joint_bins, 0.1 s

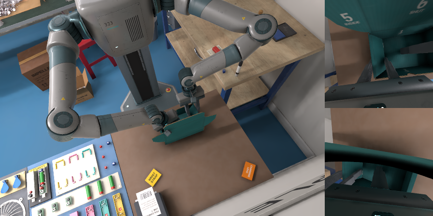R joints 87 16 -118 106 73 -39 99, 506 72 17, 1 41 -91, -4 -91 -41, 0. L joints 86 39 -118 131 51 -73 101, 481 175 35, 26 1 -97, -3 -100 -2, 40. Torso joints 740. Base. Camera 890 -40 999, -47 7 -88, 36 92 -12

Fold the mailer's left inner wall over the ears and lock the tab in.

132 125 132 125 138 126 122 0 128 129 128 129 126 126 129 67 128 128 128 128
